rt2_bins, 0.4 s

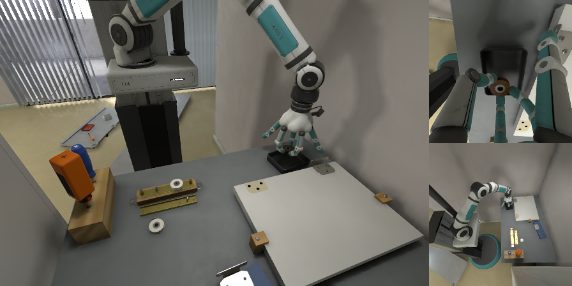R 477 455 67, 0 -1 -100, 69 -73 1, 32, tips 0 -24 146, 100 -32 140, 14 19 146, -14 20 146, -94 -30 144. Camera 923 31 493, -76 26 -59, 31 95 1

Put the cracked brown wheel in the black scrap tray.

0 127 130 127 128 128 127 227 128 128 128 128 128 128 127 129 128 128 128 128 128 128 128
